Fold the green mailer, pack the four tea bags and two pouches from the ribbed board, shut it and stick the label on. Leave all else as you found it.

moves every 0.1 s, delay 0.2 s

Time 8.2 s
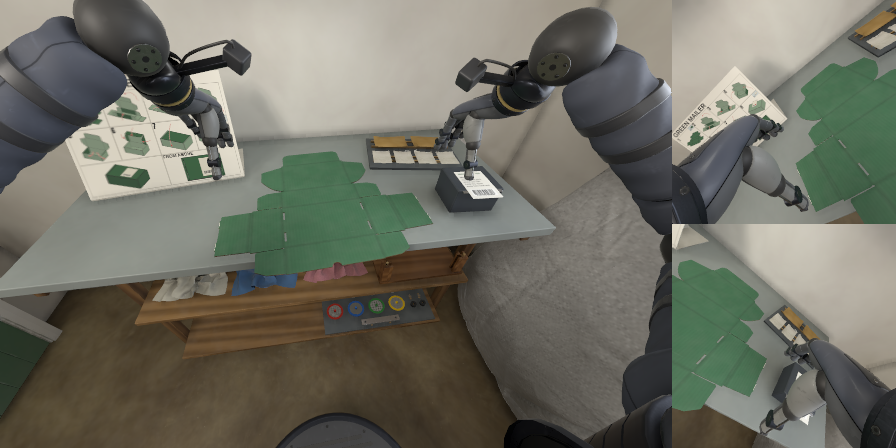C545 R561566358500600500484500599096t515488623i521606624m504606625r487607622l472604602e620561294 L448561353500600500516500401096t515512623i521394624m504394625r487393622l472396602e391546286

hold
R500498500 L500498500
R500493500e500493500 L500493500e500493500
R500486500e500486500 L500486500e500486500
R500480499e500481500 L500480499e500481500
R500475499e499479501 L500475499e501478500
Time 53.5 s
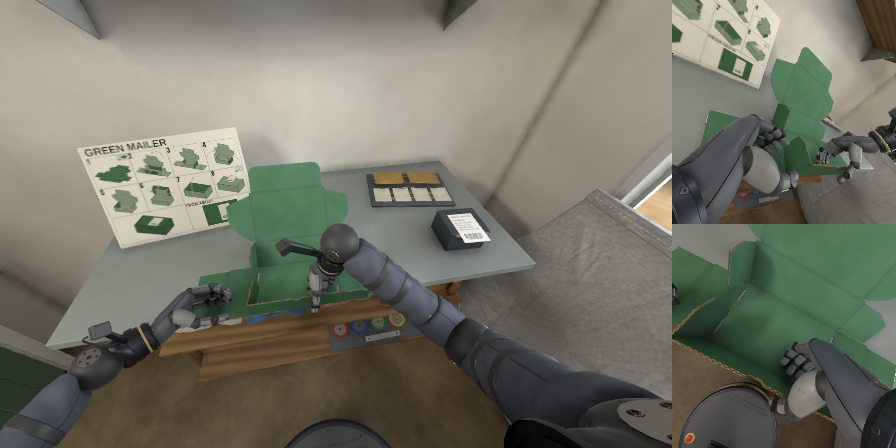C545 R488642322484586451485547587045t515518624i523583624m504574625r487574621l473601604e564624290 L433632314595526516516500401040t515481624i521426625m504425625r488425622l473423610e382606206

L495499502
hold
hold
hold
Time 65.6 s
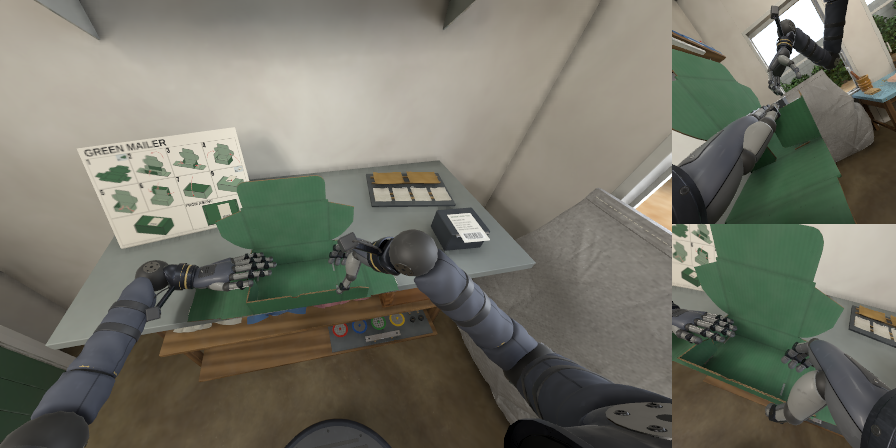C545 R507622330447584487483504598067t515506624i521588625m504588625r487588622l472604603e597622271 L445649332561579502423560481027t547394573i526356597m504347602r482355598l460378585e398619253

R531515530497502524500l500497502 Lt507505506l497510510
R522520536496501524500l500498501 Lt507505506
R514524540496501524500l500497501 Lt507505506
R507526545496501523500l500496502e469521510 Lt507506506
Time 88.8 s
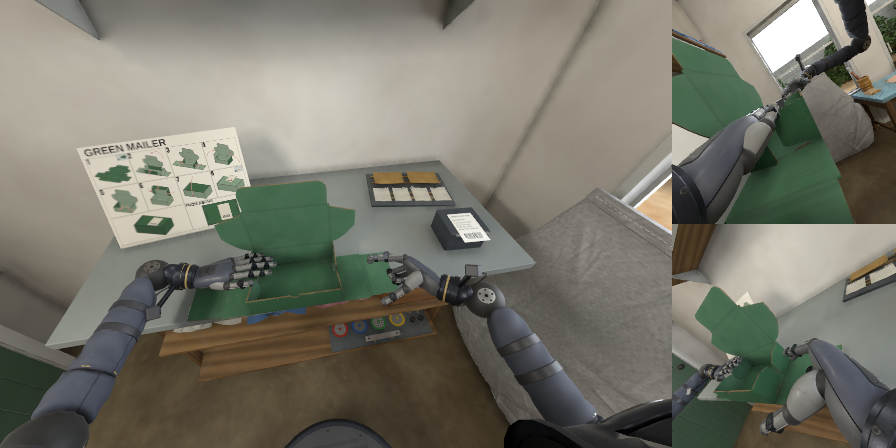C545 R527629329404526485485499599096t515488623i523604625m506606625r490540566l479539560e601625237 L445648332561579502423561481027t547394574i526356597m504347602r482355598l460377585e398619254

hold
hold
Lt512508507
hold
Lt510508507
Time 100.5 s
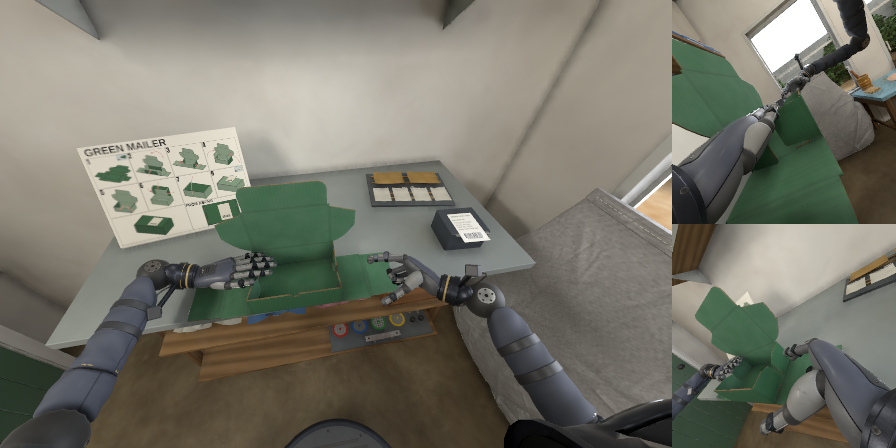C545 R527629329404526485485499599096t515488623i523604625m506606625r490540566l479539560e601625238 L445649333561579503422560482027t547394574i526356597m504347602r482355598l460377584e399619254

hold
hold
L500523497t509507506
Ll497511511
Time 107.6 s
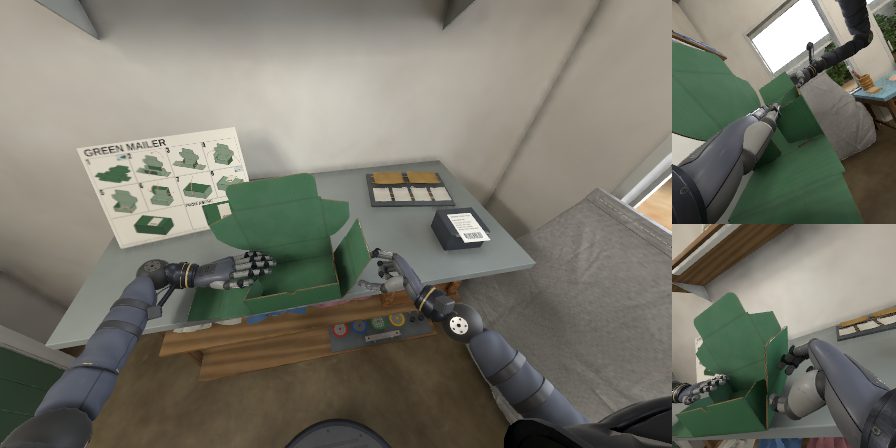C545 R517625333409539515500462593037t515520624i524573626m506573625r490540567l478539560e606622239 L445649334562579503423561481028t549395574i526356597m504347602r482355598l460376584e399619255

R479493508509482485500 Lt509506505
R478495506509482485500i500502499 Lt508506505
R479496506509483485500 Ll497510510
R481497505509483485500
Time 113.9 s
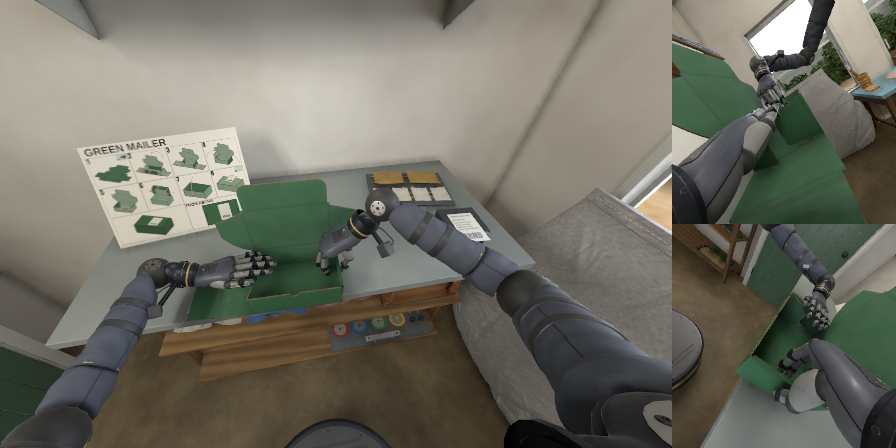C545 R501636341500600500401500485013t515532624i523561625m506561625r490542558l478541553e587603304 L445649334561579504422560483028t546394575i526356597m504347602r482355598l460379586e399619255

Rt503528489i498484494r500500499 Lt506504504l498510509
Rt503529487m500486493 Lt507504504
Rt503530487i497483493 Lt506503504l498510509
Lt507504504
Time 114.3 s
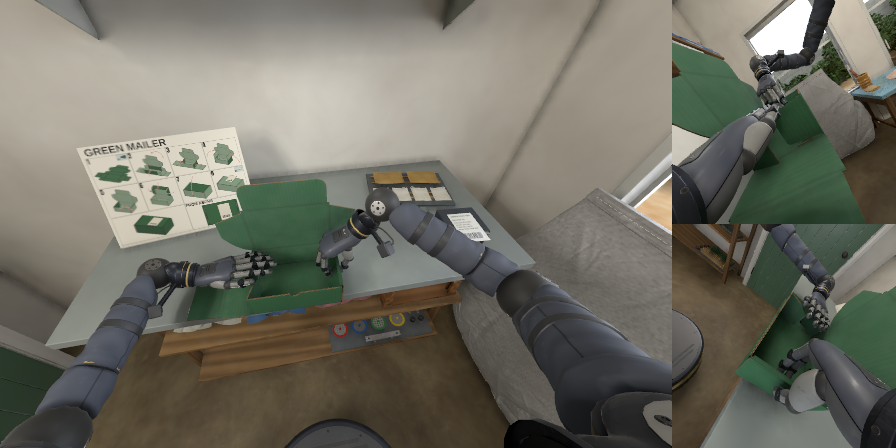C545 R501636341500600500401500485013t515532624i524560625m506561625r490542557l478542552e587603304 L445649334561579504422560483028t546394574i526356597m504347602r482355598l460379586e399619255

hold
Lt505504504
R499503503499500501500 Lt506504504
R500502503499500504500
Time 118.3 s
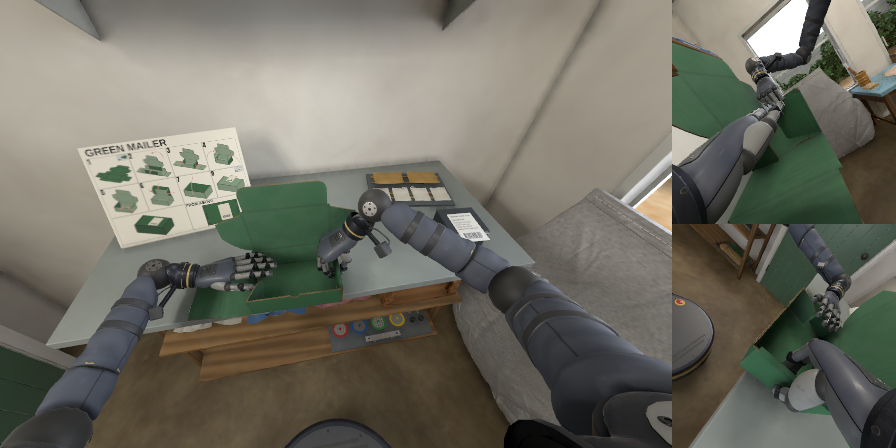C545 R501640342506600504403507475004t517534624i523555624m506553623r490543554l478542551e584603306 L445649334560580505421560485030t555396574i526356597m504347602r482355598l460377584e399619255

R500519502
Rt500516495 Lt499499500l501512513
hold
Lt500499500
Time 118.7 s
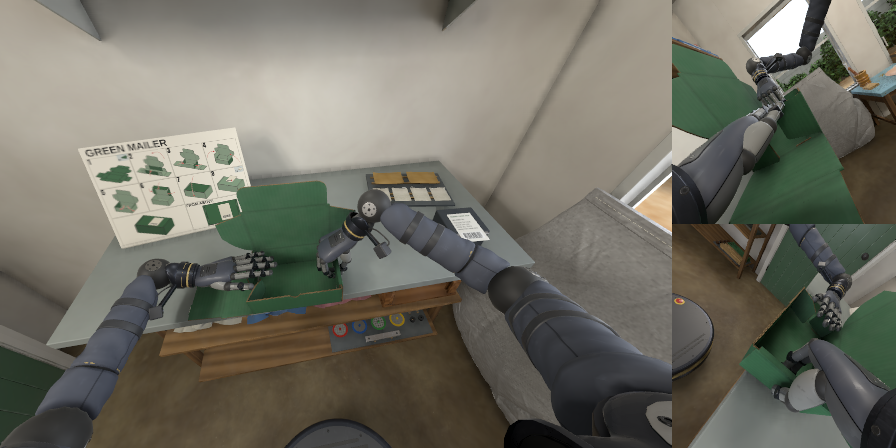C545 R501640342506600504403507475005t517534624i523554624m506553622r490543553l478542551e583603306 L444649334560580505421560485030t555396574i526356597m504347602r482355598l460375583e399619256

R501518502 Lt501500500l500512512
R501516502t500523491i499493497m500496498 L499516499
R501511502t502531486i498489496m499492496 L497507498l499513513
R501508502t502531485i498489495 L490499497l499513512
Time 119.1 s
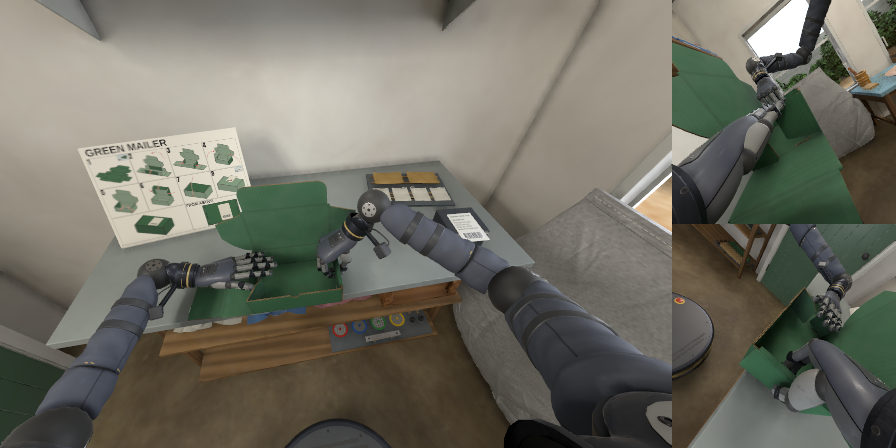C545 R501640342506600504403507475004t517534624i523554624m506553622r490543553l478542551e584603306 L444649334560580505421560484030t556396574i526356597m504347602r482355598l460377584e399619255

R501507502t502532485i498488495m499491495 L477495494
L462493490t501500500l500510508
Ri498487494 L450490487t499500500l500505504
R501508500498500499500i497487494 L450488486496497498500t501500500
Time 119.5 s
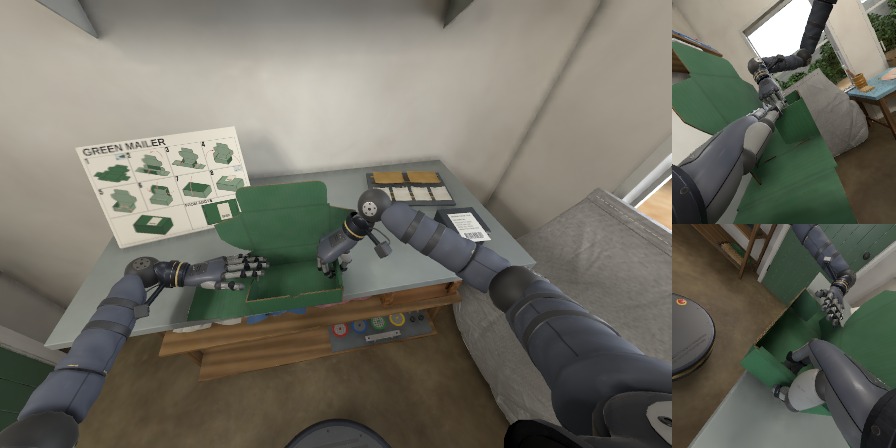C545 R501639341506600504404507475003t518535624i523554624m505552622r490543554l478542551e584602305 L436646329559581500420557481030t556396574i526356597m504347602r482355598l460389596e394616252

R502507498498498500500 L461488487491493495500t497499500l502493495
R502507496498496500500 L475490489486490492500t495498500l501489491e487492484
R503507495498496499500 L488492491484487491500t496499500l501490491e491497482
R503507494499497499500 L497494492483486491500t499500500e495501479
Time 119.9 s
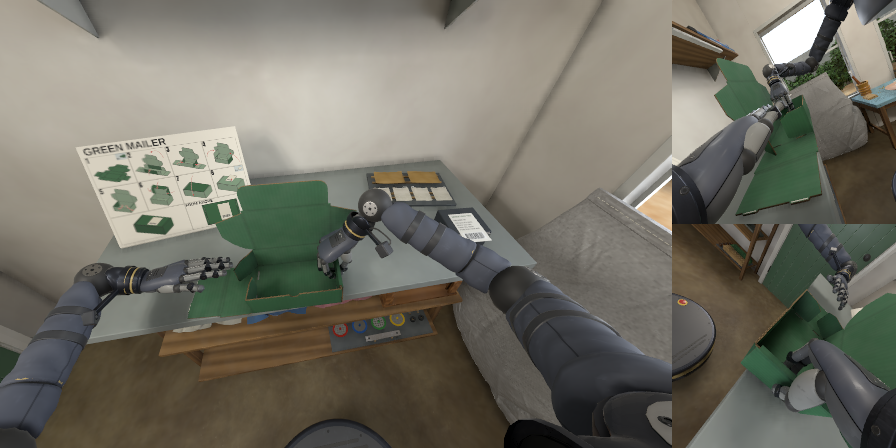C545 R502640340506600503404507472003t517535624i522555624m505552622r490543554l478542551e585602304 L419640323564576496427560467029t554396574i526356597m504347602r482355598l461384593e388612245

R502507495499498499500 L502494493483486490500t503501500l499496495
R502507497 L503495494483486490500
L504496494483486490500
L504496494483486490500
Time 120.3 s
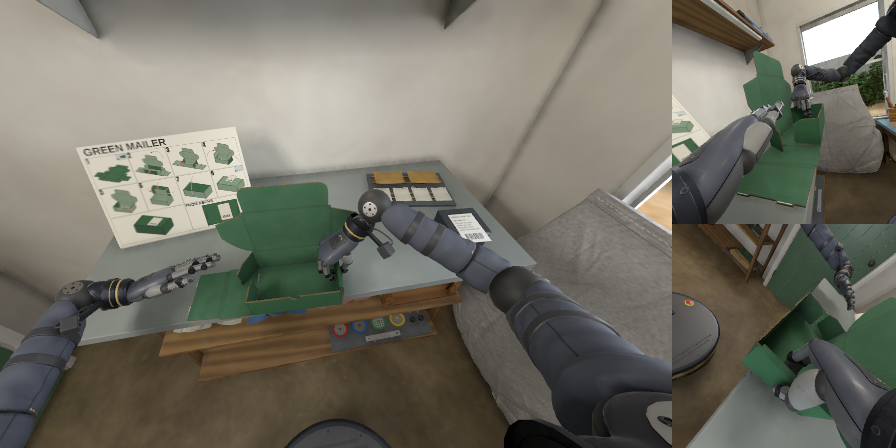C545 R502640339506600503405507469003t517535624i522555624m505552622r490543554l478542551e584603304 L419637320576565493446557438029t555396574i526356597m504347602r482355598l460378585e386613236

L504495493483486490500t501500500
L504495494484486490500
L505496494484486491500t499500500
L505496493483486491500t497499500
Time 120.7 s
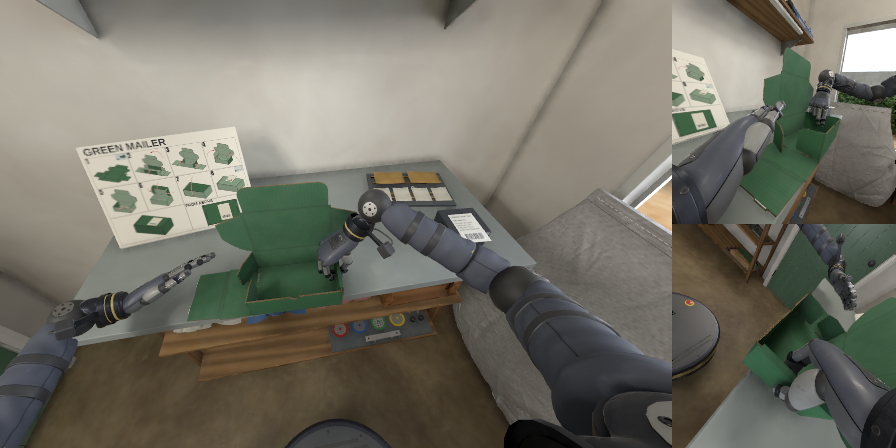C545 R502640339506600503405507469003t517535624i522555624m505552622r490543554l478542551e585603304 L421635317586551495469544416030t557396574i526356597m504347602r482355598l460377585e385613224

L505496493483486490500t496499500e494490473
Rt501530486i498485493 L505495493483486490500t499500500
L505495493483486490500
L505495493484487490500
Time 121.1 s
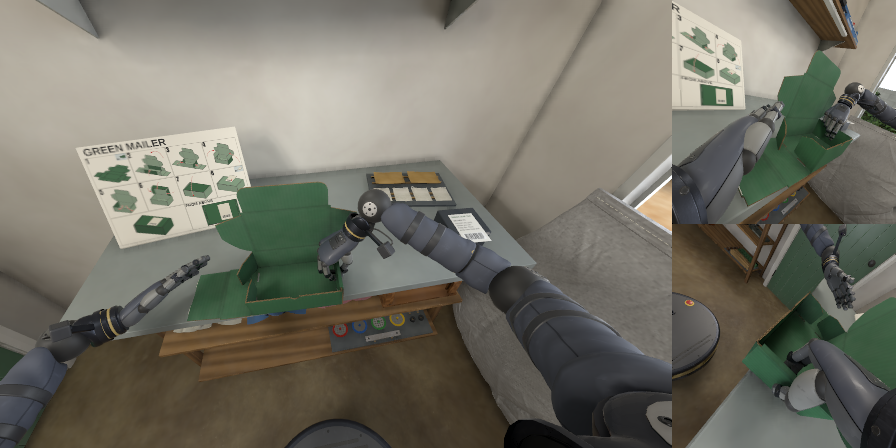C545 R502640339506600503405507469003t517535624i523555624m505552622r490543554l478542551e585603304 L423632315592538503493523403029t553395574i526356597m504347602r482355598l460377585e382609213

L505496494485487491500t501500500
L504496495488490493500
L502498497494495496500
hold
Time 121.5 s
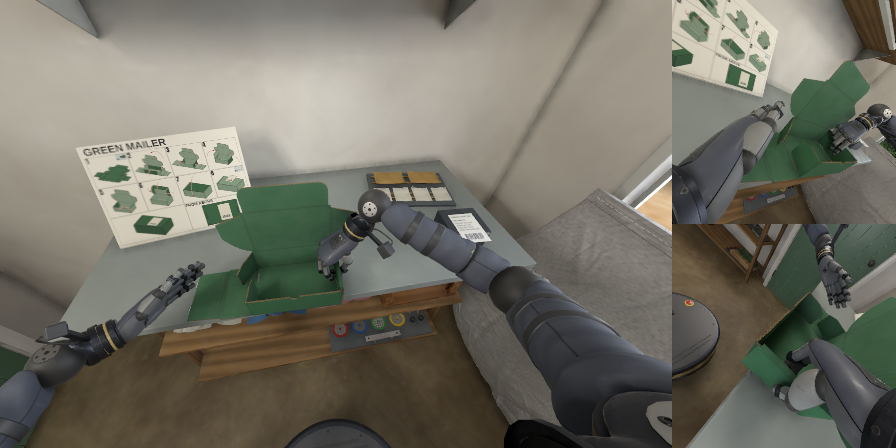C545 R502640339506600503405507469003t517535624i523555624m505552622r490544554l478542551e585603304 L425629312595527513513501401030t556396574i526356597m504347602r482355598l460377585e380603204

hold
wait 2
L500500499
hold
L500500499
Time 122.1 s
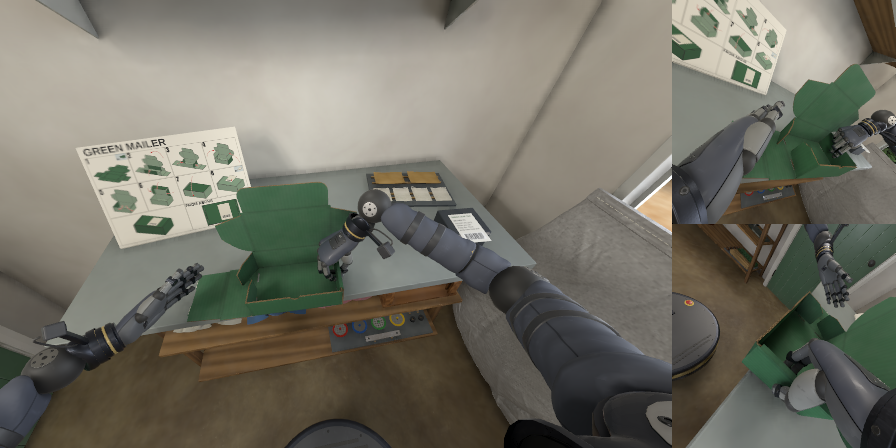C545 R502640339506600504405507469003t517535624i523555624m505552622r490544554l478542551e585603304 L425629312595526514515499401029t555396574i526356597m504347602r482355598l460377585e380603203

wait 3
R502506498
hold
R503505496499498499500
R503505494499496499500
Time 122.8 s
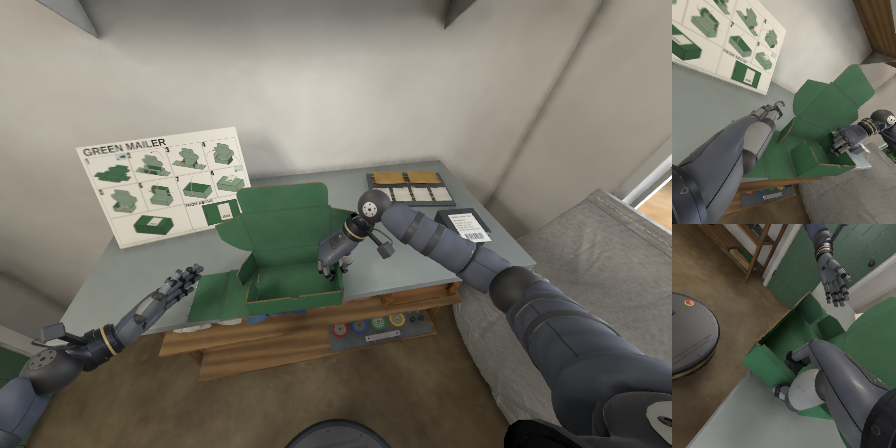C545 R502640339506600503405507469003t517535624i523555624m505552622r490544554l478542551e585603304 L425629311595526514515500401029t555396574i526356597m504347602r482355598l460377585e380603203

R503505494498495499500
R503505494498496500500
R502505495499498500500
hold
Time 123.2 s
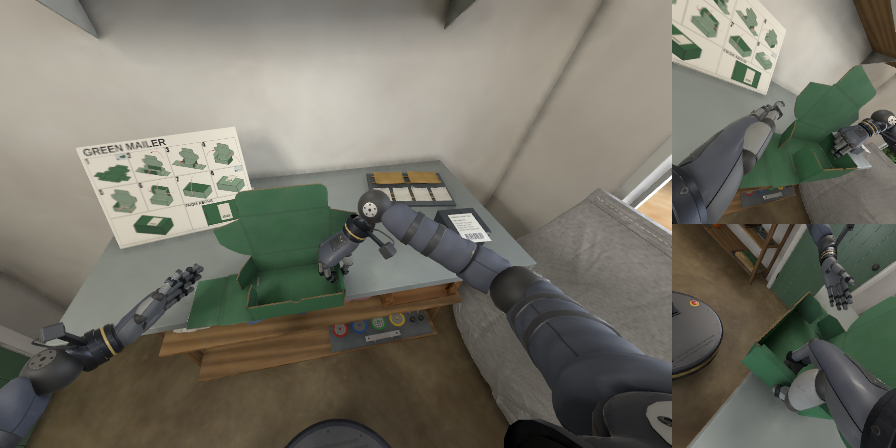C545 R503640338506600503407507464003t517535624i523555624m505552622r490544555l478542551e585602304 L425629311595526514515500401029t555396574i526356597m504347602r482355598l460377585e380602203

R501505498499499499500
hold
R500500500500500500500
hold
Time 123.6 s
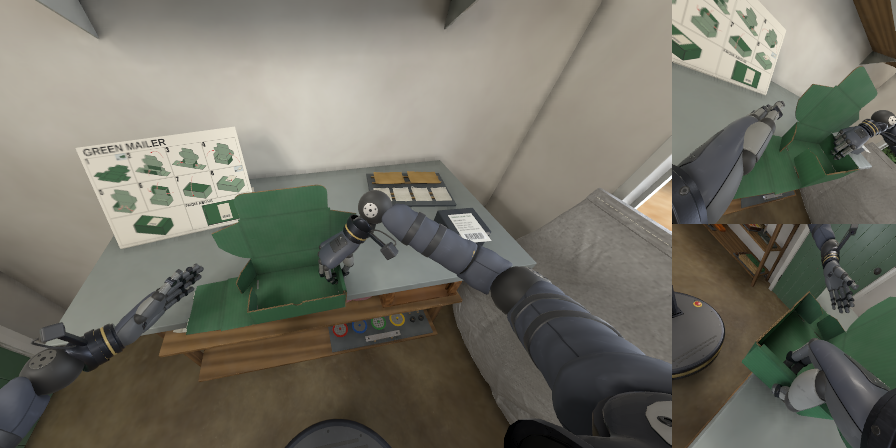C545 R503640337506600504407507463003t518535624i523555624m505552622r490544555l478542551e585602304 L425629311595526514515500401029t555396574i526356597m504347602r482355598l460377585e380603203

Rt500530486i497484493m500492496
hold
Rt499526489i496486494m500493497
Rt499512497i496494498m500497499
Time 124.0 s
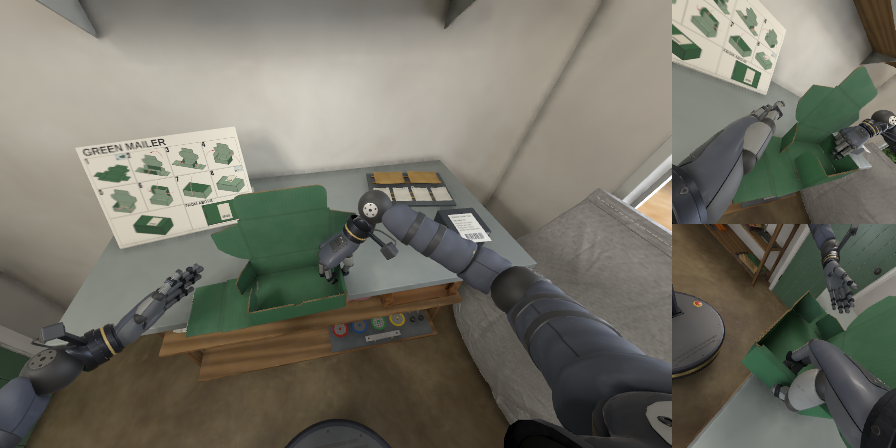C545 R503640337506600504407507463003t518535624i526554624m505552622r490544555l478542551e585602304 L425629311595526514515500401029t555396574i526356597m504347602r482355598l460377585e380602203

Rt499500500i499501500m500501500 L500500500
Rt500499500i500502500m500502500
Rt500498499i500504500m500503500
Rt500497499i500504500m500504500
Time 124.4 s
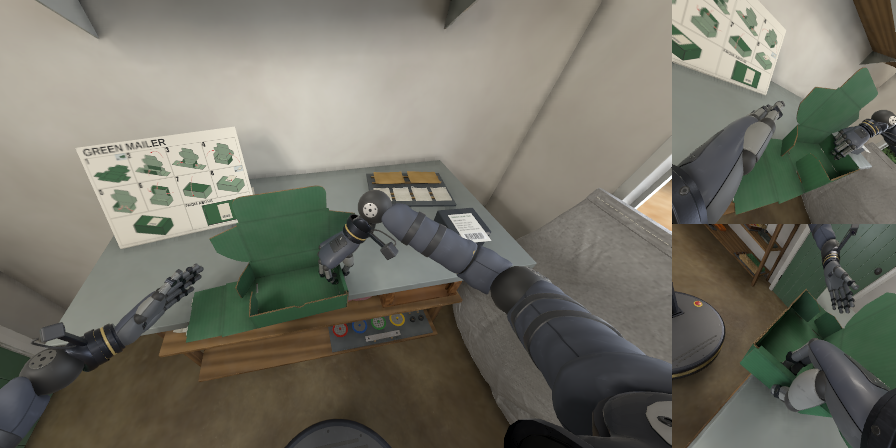C545 R503640337506600504407507463006t518533625i524555625m505553623r490543555l478542551e585602304 L425629311595526514515500401029t555396574i526356597m504347602r482355598l460377585e380602203

Rt498491499i500512500m500512501r500498503l501498502
Rt498487500i500515501m500517502r500499503l501497503
Rt498490501i500513501m501515502r500498507l501498505
hold
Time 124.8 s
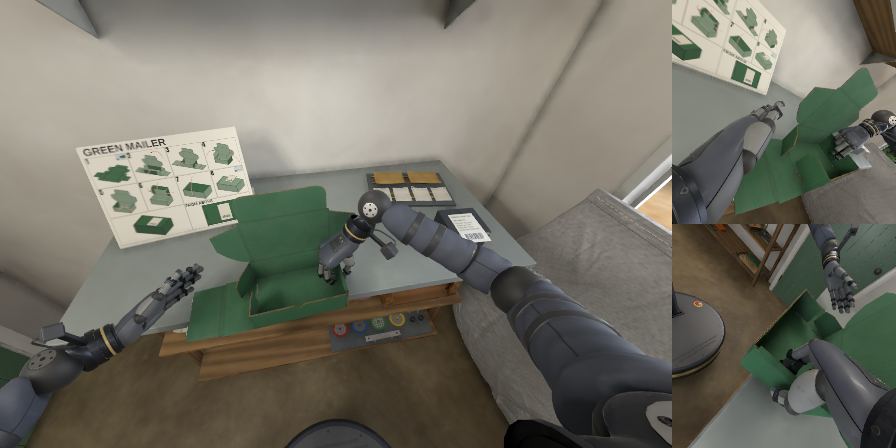C545 R503640337506600504407507463021t517526624i524564625m505562623r490542556l478540552e585602304 L425629311595526514515500401029t555396574i526356597m504347602r482355598l460377585e380602203

Rt499499500r500497508
Ri499501500r500499511l500500502
Rm500501500r500500511
Rl500500502
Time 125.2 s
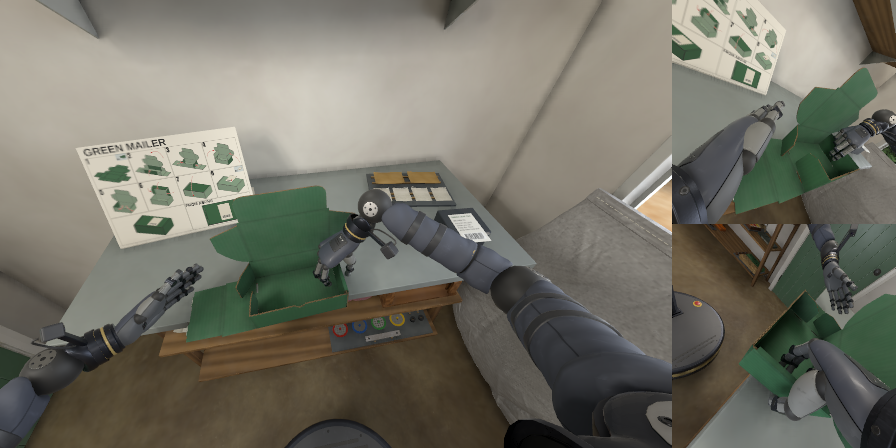C545 R503639337506600504407507463039t516519624i524574626m506573625r490540560l479539556e585602304 L425629311595526514515500401029t555396574i526356597m504347602r482355598l460377585e380603203

R501502501r500501503
R501485501498502501500r500500499l501500502
R500468500498504503500r500500498
R488460499498506504500r500500498
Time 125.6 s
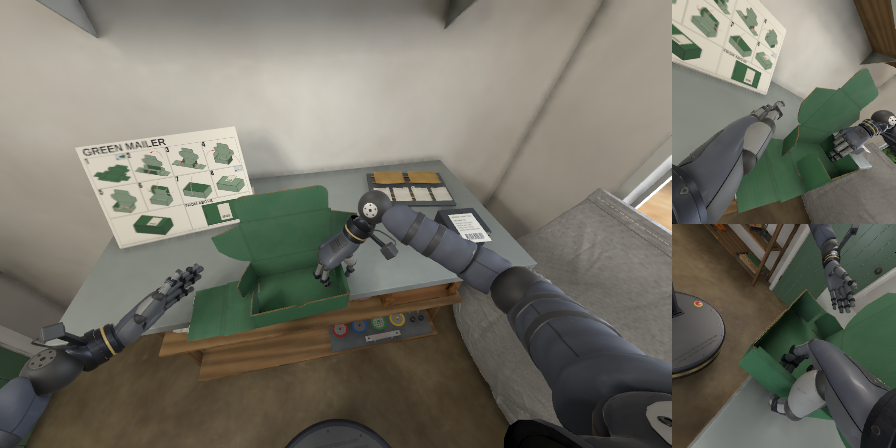C545 R503639337506600503407507464039t516519624i523574626m506574625r490540570l478539558e585602304 L425629311595526514515499401029t555396574i526356597m504347602r482355598l460377585e380602203

R473462499498509504500r500500498
R459482497499510503500r500500498
R453508495500509501500r500500498
R467533495500505500500
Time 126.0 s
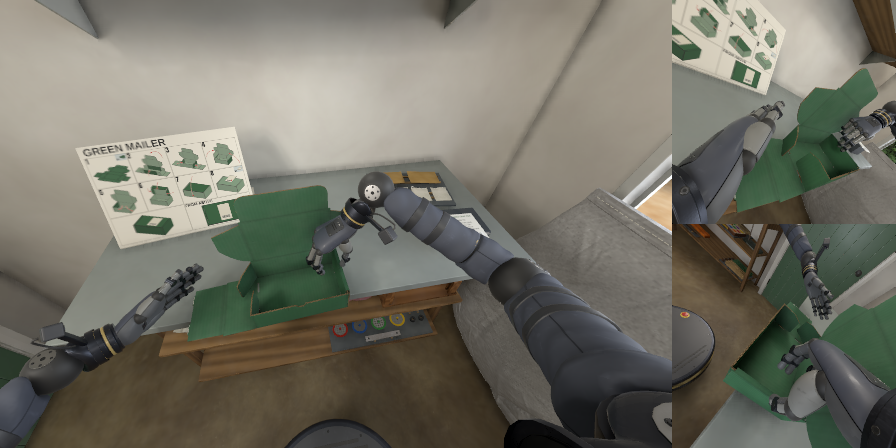C545 R495624337500600500403500474040t516519624i523574626m506574625r490540568l479539560e580599308 L425629311595527514515500401029t555396574i526356597m504347602r482355598l460377585e379602203

R487547498
R499544499
R502531500
R501522500
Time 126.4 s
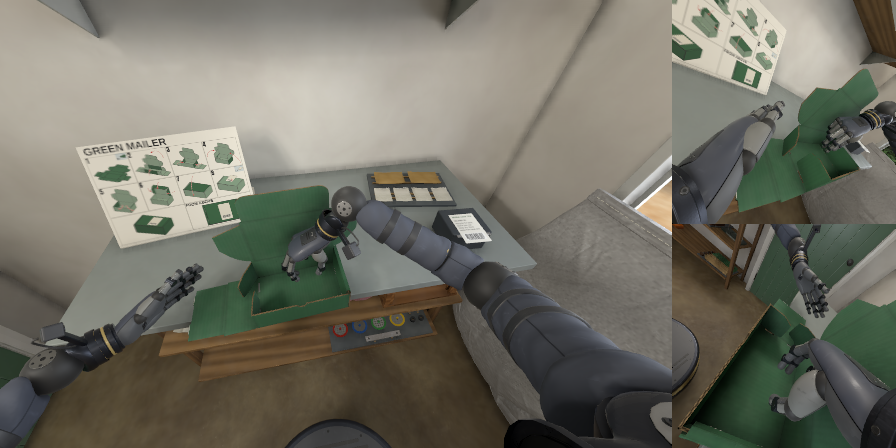C545 R484638335501600500402501480040t516519624i523574626m506574625r490540567l479539560e574606305 L425629311595526514515500401029t555396574i526356597m504347602r482355598l460377585e380602203

R500519500
R500512499
hold
Rt500501501
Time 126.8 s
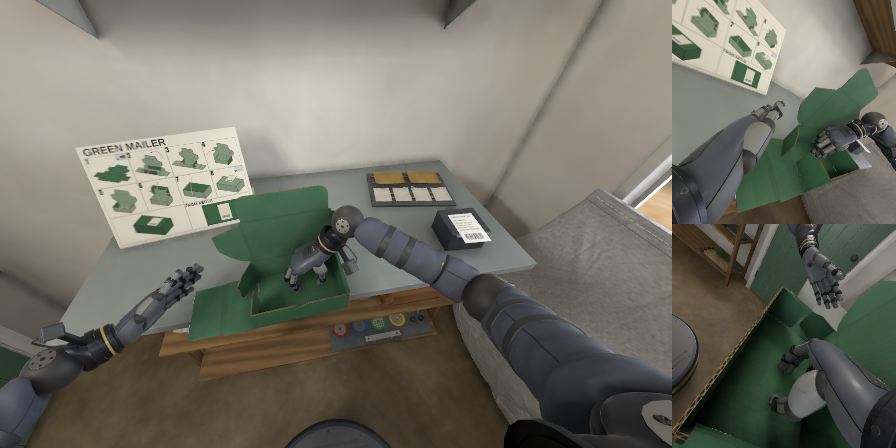C545 R483646336500600500402500480040t515519624i523573625m506574625r490540567l479539560e574608304 L425629312595526514515500401029t555396574i526356597m504347602r482355598l460377585e380603203

Ri501502501
hold
Ri501503500 Lt507505502i500503503m500501501
Rt499501500i501503500 Lt522527517i499512513m501510509r501516513l501505505
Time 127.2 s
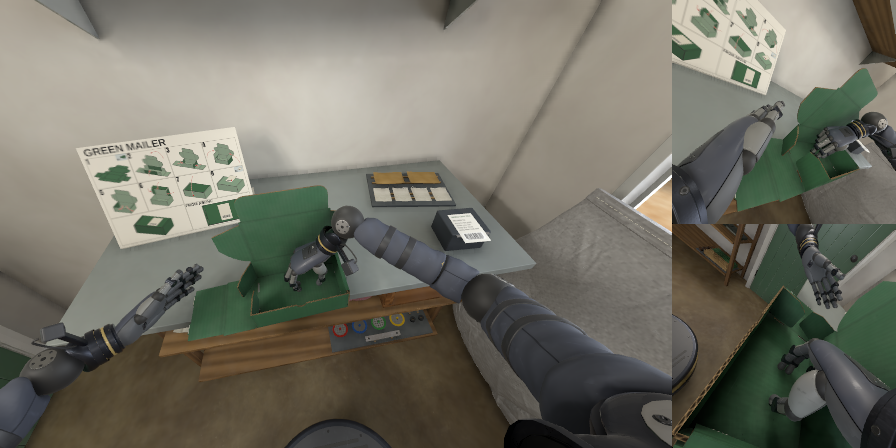C545 R483646336500600501402500480039t515519624i523573625m506574625r490540567l479539560e573608304 L425629312595526514515500401029t555396574i526356597m504347602r482355598l460377585e380603203

Lt518556535i499522519m502524517r504562522l504532519
Lt488582545i498528520m502537519r507596494l514570508
Ri500503501 Lt442590533m501535513r507582458l517575475
Lt447558516i499514506r507539449l510548459
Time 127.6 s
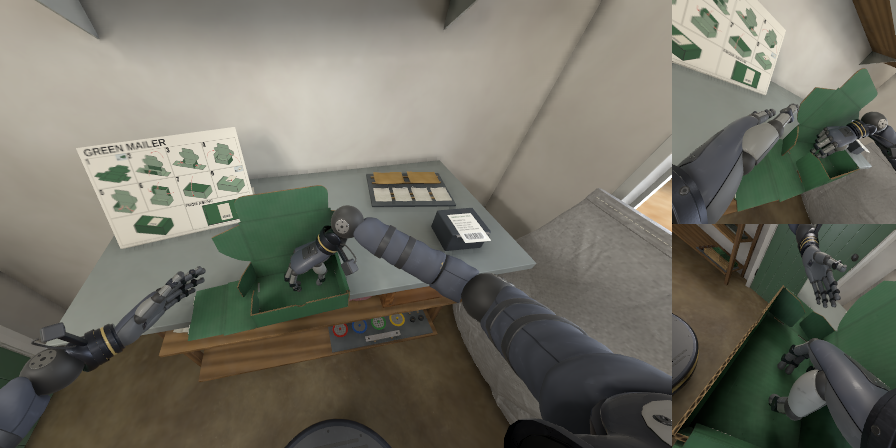C545 R483646336500600501402500480039t516519624i524574625m506574625r490540567l479539560e573608304 L425629312595526514515500401050t577434599i525375614m506365616r484398620l463398600e379603203

Lt464531501r502508474l507514468
Lt488513497r500501493l503500487
Ri501504501 L501501502t493501499i500501500m500503500r500500496l501499495
Rt498500501 L512507505500497500500t496489500i500508500m500512500
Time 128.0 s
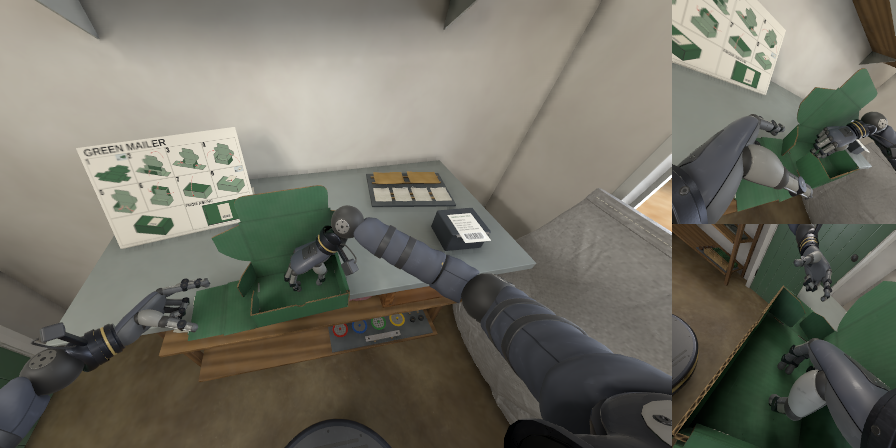C545 R483646336500600501402500480039t515519624i523573625m506574625r490540567l479539560e573608304 L425629312595526514515500401096t520507625i523398625m506393625r490460570l478462563e379603203

L526515510500493500500t498485500i500508499m500513500
L531516512500493500500t499488500i500507499m500513500
R501511500t498500500i501505500 L529512512500495500500t500488500i501508499m500512500
L526507512t500486500i501511500m500512500
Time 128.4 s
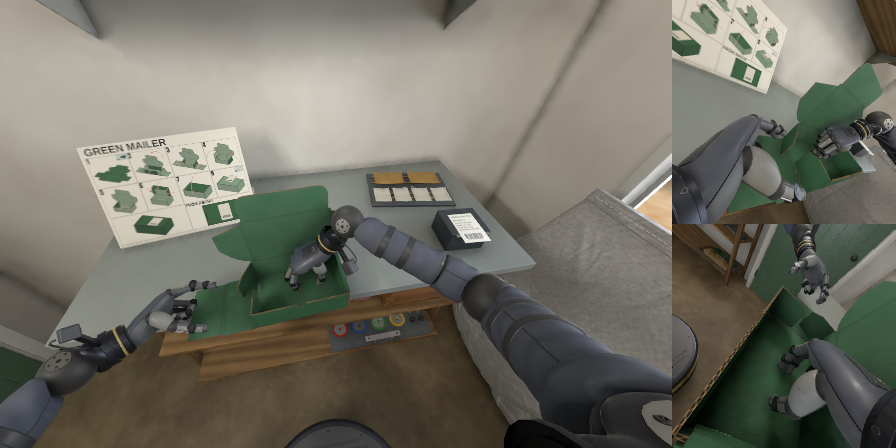C545 R483645336500600501402500480039t515520625i524574626m506574625r490540567l479539560e573608305 L433633314594526520521500402076t515497624i523408626m506405625r490460566l478461559e383607205

L523504512t500487500i500511500m500512500
L522503512t500491500i500512500m500512500
L521503512t500498500i499505500m500504500e497501517
L514503510t500498500i499502500m500504500e496499514
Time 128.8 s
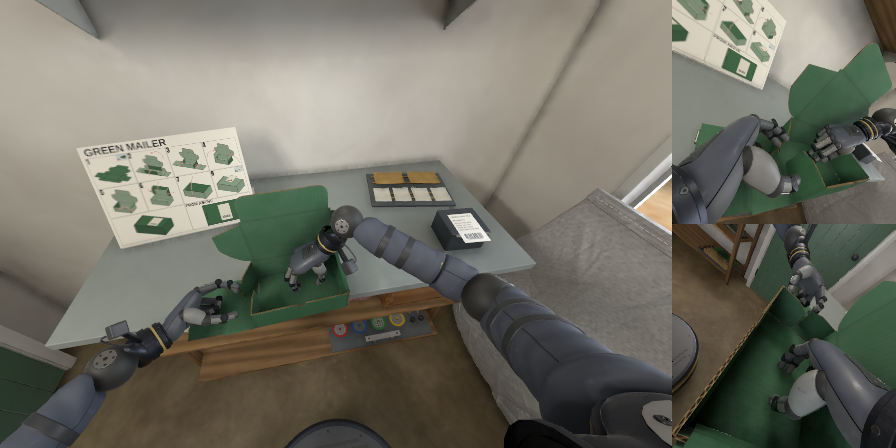C545 R483646336501600501402501480040t515519625i524575625m506574625r490540567l479539560e573608305 L444635319594526523523500403046t515482624i524422625m506421625r490460566l478461559e384610210

Ri500503501 L503503507499499500500t500496499i499501500
Rt498499500 L489503501t501487498i499504500m500507499r500500497l501500498
L477502494t501484496i499505499m500508498
L472501486499498500500t500504501i500494501m500499501r500500501l500500501
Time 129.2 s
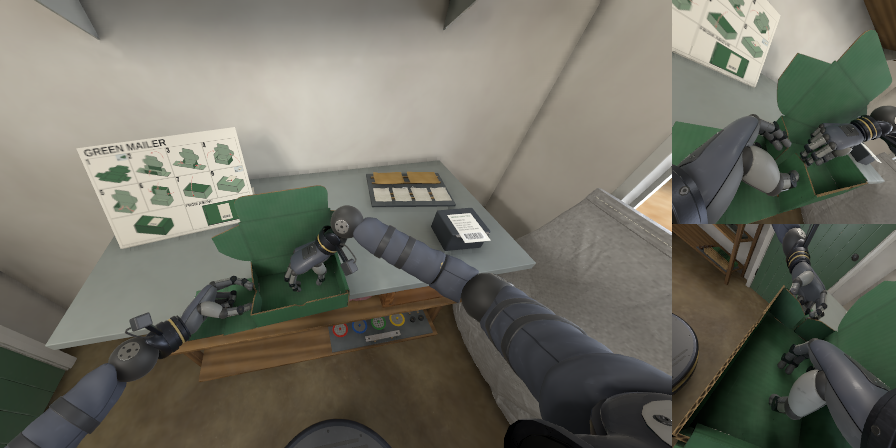C545 R483646336500600501402500480040t515520625i524575625m506574625r490540567l479539560e573608305 L448635322594526523524500403035t515478624i524431624m506426625r490460566l478461559e383610213

L473499480500494500500
L480498473500489500500i500494501
L488497467500484500500
L492496468500483500500
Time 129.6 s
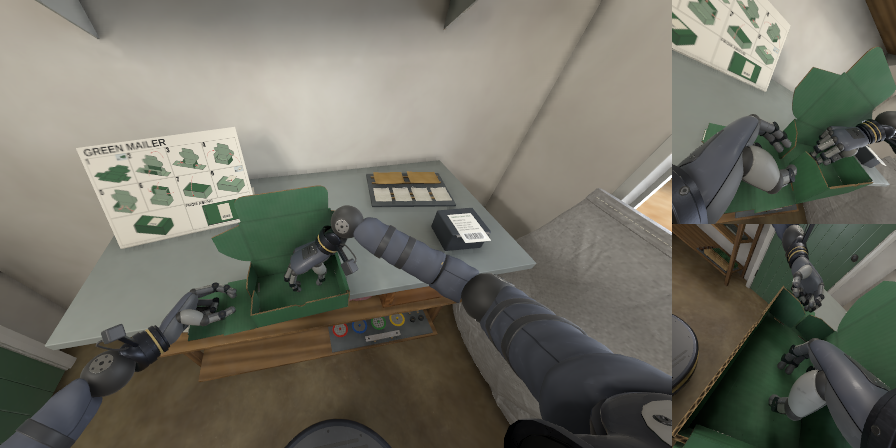C545 R483646336500600500402500480040t515519624i524574625m506574625r490540567l479539560e573608305 L437635314592526529530500405036t515477624i524427625m506427626r490460566l479461560e385607199

L494497473500484500500
Rt498500500i500504501 L496499484500490499500
hold
hold
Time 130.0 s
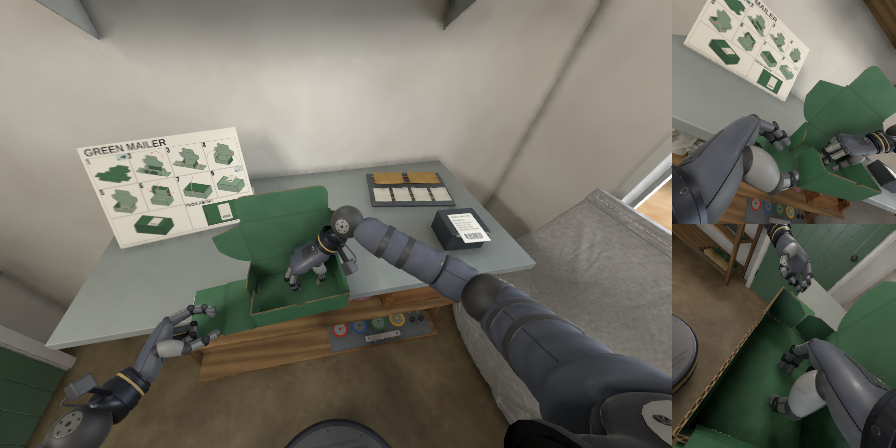C545 R483646336500600501402500480040t515519624i524574625m506574625r490540567l479539560e573608305 L433634302582527550552500414038t515480625i523427625m506427626r490460566l478461560e393604181

hold
Rt499501500
hold
hold
